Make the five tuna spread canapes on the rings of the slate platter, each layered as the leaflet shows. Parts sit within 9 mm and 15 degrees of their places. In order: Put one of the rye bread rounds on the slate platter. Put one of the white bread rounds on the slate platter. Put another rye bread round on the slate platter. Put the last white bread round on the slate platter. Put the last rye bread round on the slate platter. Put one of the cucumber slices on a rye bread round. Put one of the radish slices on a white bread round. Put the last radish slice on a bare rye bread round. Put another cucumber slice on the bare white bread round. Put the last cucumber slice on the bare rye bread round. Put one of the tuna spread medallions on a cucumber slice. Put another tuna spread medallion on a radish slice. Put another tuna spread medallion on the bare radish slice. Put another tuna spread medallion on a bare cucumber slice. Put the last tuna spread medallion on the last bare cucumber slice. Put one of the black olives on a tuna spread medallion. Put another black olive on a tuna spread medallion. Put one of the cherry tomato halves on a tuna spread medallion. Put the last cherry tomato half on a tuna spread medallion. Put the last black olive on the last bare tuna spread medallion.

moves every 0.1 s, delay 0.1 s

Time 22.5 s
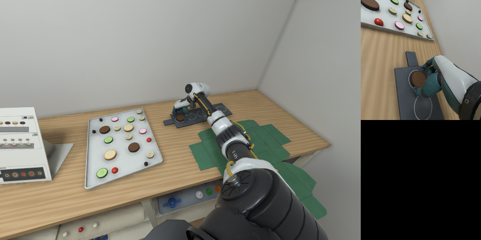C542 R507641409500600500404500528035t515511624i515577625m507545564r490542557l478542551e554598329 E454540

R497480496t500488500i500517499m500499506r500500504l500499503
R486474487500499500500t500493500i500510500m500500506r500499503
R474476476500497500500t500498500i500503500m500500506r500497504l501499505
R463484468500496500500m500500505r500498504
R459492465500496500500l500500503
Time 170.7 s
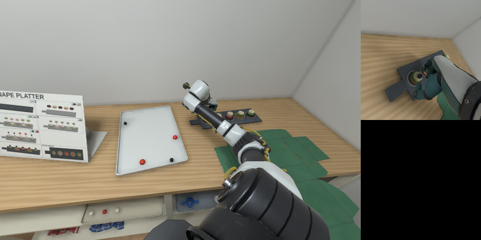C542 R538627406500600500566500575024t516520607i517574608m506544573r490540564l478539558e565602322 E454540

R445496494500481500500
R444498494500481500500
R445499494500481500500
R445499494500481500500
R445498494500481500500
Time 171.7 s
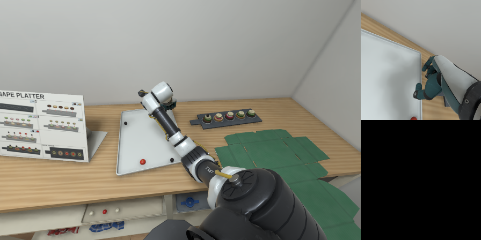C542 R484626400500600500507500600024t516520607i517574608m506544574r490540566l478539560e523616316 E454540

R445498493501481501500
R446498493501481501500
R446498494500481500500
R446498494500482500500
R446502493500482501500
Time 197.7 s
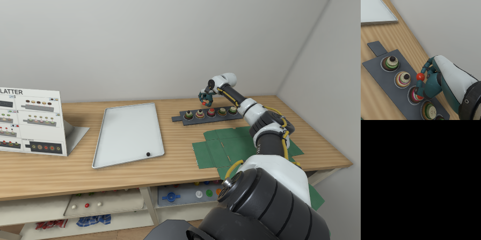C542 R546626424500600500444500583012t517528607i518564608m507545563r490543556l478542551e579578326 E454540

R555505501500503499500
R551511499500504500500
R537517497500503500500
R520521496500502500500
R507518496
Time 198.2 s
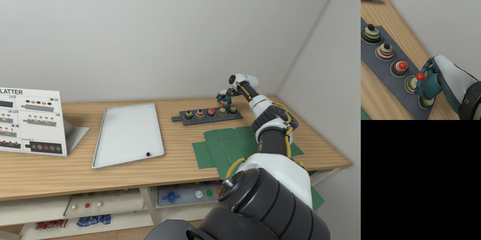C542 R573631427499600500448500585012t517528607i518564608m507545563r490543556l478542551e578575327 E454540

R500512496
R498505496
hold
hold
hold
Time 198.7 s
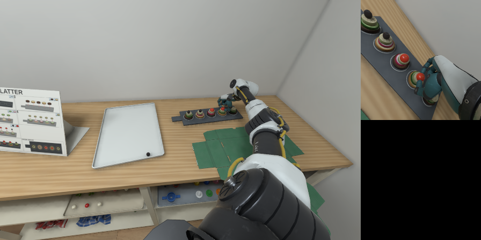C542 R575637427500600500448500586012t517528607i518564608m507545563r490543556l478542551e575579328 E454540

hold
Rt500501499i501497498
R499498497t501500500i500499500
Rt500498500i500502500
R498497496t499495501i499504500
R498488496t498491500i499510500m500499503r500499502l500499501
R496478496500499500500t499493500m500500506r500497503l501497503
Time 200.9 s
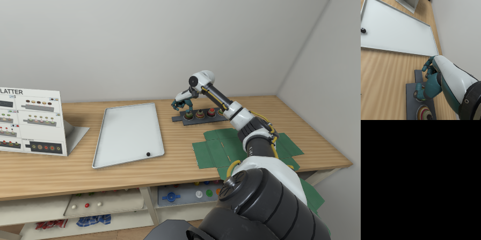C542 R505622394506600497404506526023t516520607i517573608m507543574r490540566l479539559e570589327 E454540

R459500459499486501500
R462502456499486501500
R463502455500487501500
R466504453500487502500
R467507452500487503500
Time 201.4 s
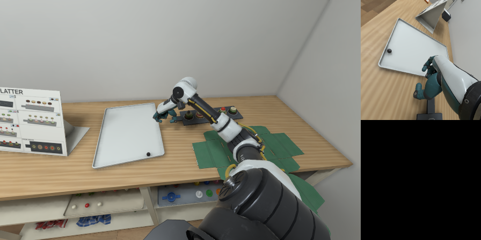C542 R486623371504600499400504501023t516520607i517573608m507543574r490540566l479539559e563601323 E454540

R470510451501486503500
R472512452501486503500
R475518454500487502500
R480523460500488501500
R487525472500492501500
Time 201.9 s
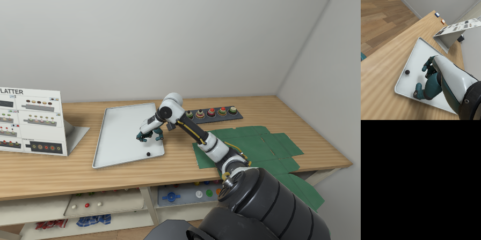C542 R472632348500600500403501478023t516520607i517573608m507543574r490540566l479539559e552618312 E454540

R493522485499496500500
R498512494
hold
R500499499
hold
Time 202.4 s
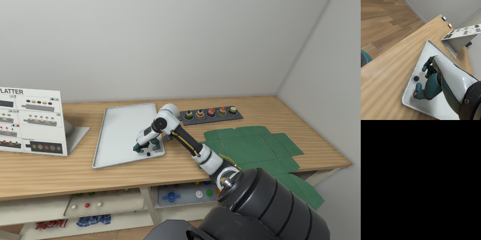C542 R471639344500600500403500474023t516520607i517573608m507543574r490540566l479539559e549622307 E454540

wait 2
R498507499t501505500i501495500
R498515499
R498518499i500495500
R498516499t500502500i500495500
R499512499t500502500i500495500
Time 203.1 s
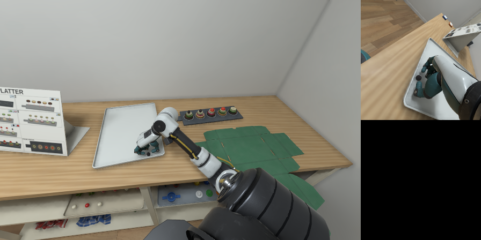C542 R470644344500600499403500474016t517525607i517568608m507543574r490540566l479539559e548624305 E454540

R500506499i501495500
Rt501503500i501495500
Rt500503499i500495500
Rt500504499i500495500
Rt500504500i500495500
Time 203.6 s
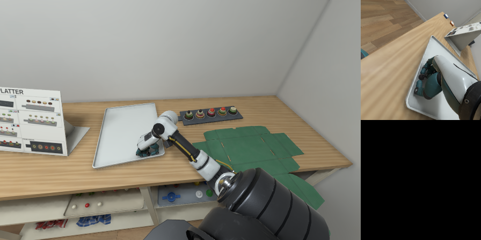C542 R470648344500600499403500474008t517529606i518560608m507543574r490540566l479539559e547626303 E454540

Rt500499500i500499500
Rt500502499i500498499m500500498r500500499l500500499
R500500499t501505497i501496497m500500497r500500497l500500497
Rm500500497
Rt501505498i501494498m500500497r500500497
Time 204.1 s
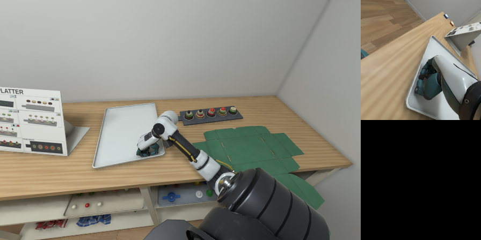C542 R470648344500600499403500474005t518531606i518559607m507543572r490540564l479540558e547626303 E454540

R499497499m500500497r500500497l501501498
R500489499t500503499m500500497l501501498
R500478501m500500497r500500497l501501498
R505465510501503500500m500500497r500500497l500500498
R511459520501507500500
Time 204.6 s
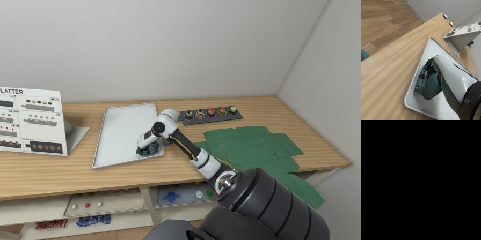C542 R470642345500600500403500475004t518532606i518559608m507543567r490540560l479541554e549622308 E454540

R518461532500512499500m500500497r500501497l500500498
R524468539500516499500
R527472542500517498500
R528474541499517497500m500501498r499501499l500501499
R529479542499517497500
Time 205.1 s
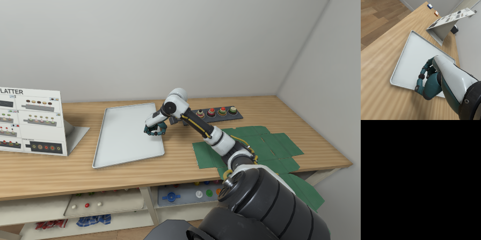C542 R480626362502600500400502496004t518532606i518559608m507543564r491541557l479541552e561607320 E454540

R531484544499517497500
R534491545500517497500m500501500r500501499
R536494544500517498500
R538496542501517498500
R540497540501518498500
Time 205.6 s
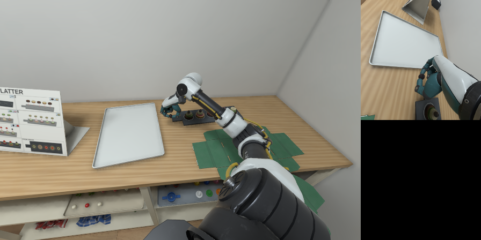C542 R497620385507600496404507527005t518532606i518559608m507545563r490542556l478542551e569592326 E454540

R542497538501518499500
R543497537501518500500
R545498535501518500500
R546500533501518500500
R548501531500519500500
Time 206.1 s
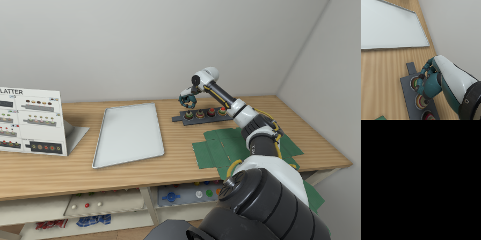C542 R521619408506600494420508559005t518532606i518559608m507545563r490542556l478542551e574582327 E454540

R549502529500519500500
R550502526501518499500
R551503524502518499500
R553503522502519499500
R553503519502519500500
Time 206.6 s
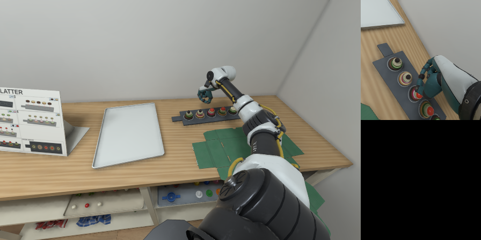C542 R547621424504600493444508582005t518532606i518559608m507545563r490542556l478542551e573580329 E454540

R552504515503519500500
R551506511503519500500
R552507506503520499500
R553508501504520500500
R553510495504519500500
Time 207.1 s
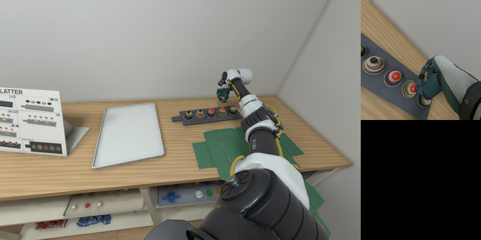C542 R575625432501600496476504597005t518532606i518559608m507545563r490542556l478542551e574577329 E454540

R549512491503517500500
R534517491502512500500
R517521493501507500500
R505520495
R499512497
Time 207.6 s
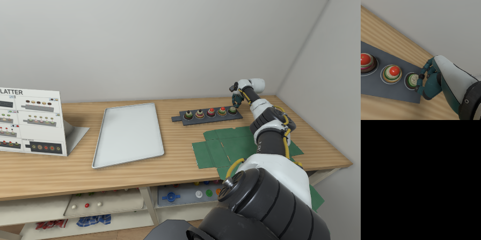C542 R593633431499600500498500600005t518532606i518559608m507545563r490542556l478542551e577578327 E454540

R497505497
Rt499502498i502493496
hold
hold
hold
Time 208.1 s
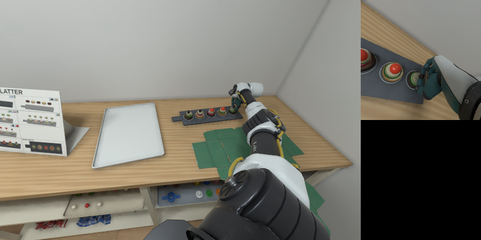C542 R593637431500600500498500600005t518532606i519559608m507545563r490542556l478542551e573580329 E454540

R498497495
R497497494
hold
hold
hold
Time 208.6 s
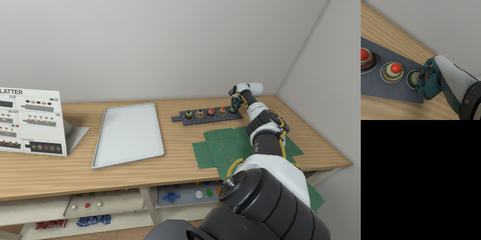C542 R593637430500600500498500600005t517532606i519559608m507545563r490542556l478542551e576580327 E454540

hold
hold
R498498495t500501499i500497498
Rt499500500i500499500
R499498496t500498500i500502500
R499496496t500496500i500504500
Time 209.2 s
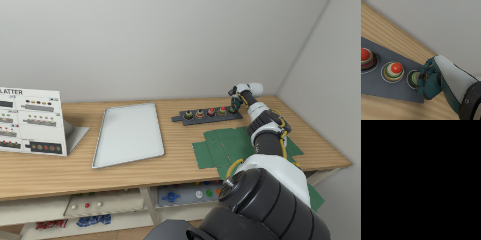C542 R593637430500600500498500600007t517531606i519561608m507545563r490542556l478542551e576580327 E454540

R499488496t499489499i499511499m500499503r500499502l500499502
R499476497500501499500t498481505i497523505m500499507r500497503l500499504
R497462500500505499500t499481514i497528517m500498507r500498506l500499503
R496454503500509499500t499475517i498534514m499499507r500499504l501499505
R499456503500514500500t499475511m499500505r500500503
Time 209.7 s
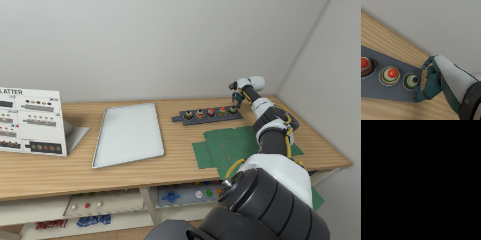C542 R593624432501600500505500600047t516507620i516595623m507543571r490540561l478540555e579574327 E454540

R503467500500517501500t502481504i500511501r500500502l501499504
R507477498500519501500t500492500r500500502l500500502
R511482497500519500500t499497499r500500502
R512486495500519500500r500500502l500500501
R512489493500520500500r500500502
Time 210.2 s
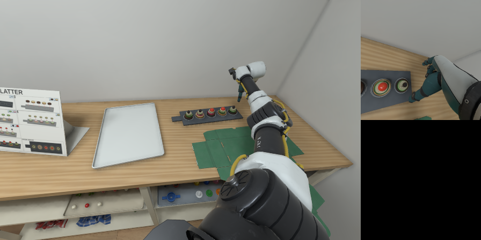C542 R597612433499600500537501593071t515489623i516606623m506544574r490540564l479540559e574574330 E454540

R511492491500519499500t500499500
R509494491500518499500
R507496492500514499500
R504497493500510500500
R502498494
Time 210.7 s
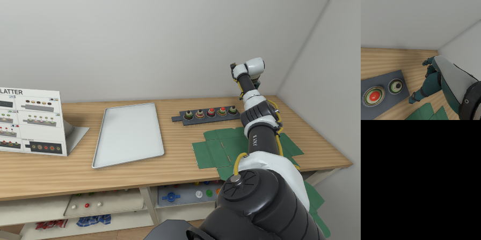C542 R602610431500600500561500579072t515488623i516606624m506544574r490540566l479539560e570574332 E454540

hold
hold
hold
hold
hold
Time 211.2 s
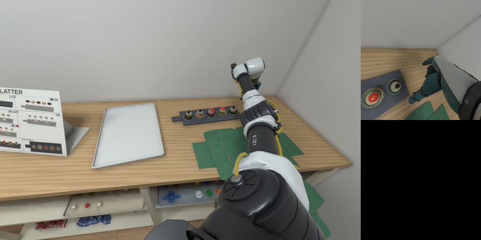C542 R603610431500600500563500578072t515488623i516606624m506544574r490540566l479539560e570574332 E454540

hold
hold
hold
hold
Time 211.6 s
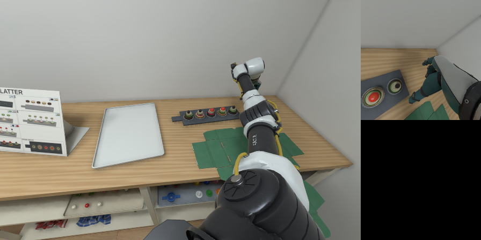C542 R603610431500600500563500578072t515488623i516606624m506544574r490540566l479539560e570574332 E454540

hold
hold
hold
hold
hold
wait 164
done
